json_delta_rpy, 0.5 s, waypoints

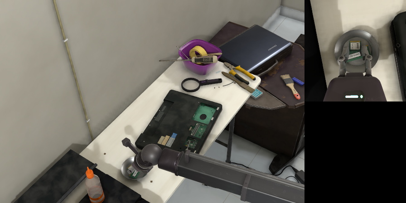R 584 796 19, 40 37 -84, 67 -74 0, 29. Camera -341 764 1292, 70 -5 -71, -14 -99 -7

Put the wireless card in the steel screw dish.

{"arm": {"position": {"x": 0.1, "y": 0.1, "z": 0.0}, "grip": 0.63}}
